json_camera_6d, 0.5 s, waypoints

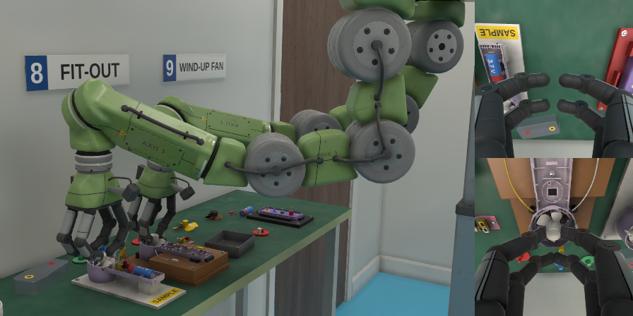R -190 156 1249, -22 93 30, -52 15 -84, 13, tips 18 -14 145, 18 14 145, -18 5 142, -18 -5 142. L -237 167 992, -2 98 19, -52 15 -84, 9, tips 18 13 131, 18 -13 131, -18 -12 131, -18 12 131. Base. Camera 1255, 2 -98 -19
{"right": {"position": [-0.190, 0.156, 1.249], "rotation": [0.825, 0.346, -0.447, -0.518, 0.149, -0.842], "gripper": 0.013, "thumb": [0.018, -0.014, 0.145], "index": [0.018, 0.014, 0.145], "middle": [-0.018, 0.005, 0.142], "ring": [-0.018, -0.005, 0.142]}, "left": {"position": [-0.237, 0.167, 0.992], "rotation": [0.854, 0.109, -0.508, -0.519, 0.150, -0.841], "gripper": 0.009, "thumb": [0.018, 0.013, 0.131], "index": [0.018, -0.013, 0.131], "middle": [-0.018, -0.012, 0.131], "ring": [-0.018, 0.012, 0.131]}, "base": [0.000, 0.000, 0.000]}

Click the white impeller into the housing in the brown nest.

{"right": {"position": [-0.190, 0.158, 1.249], "rotation": [0.825, 0.345, -0.447, -0.519, 0.152, -0.841], "gripper": 0.019, "thumb": [0.018, -0.018, 0.145], "index": [0.018, 0.018, 0.146], "middle": [-0.018, 0.008, 0.143], "ring": [-0.018, -0.008, 0.143]}, "left": {"position": [-0.237, 0.167, 0.992], "rotation": [0.854, 0.109, -0.508, -0.519, 0.150, -0.841], "gripper": 0.009, "thumb": [0.018, 0.013, 0.130], "index": [0.018, -0.012, 0.131], "middle": [-0.018, -0.012, 0.131], "ring": [-0.018, 0.012, 0.131]}, "base": [0.000, 0.000, 0.000]}
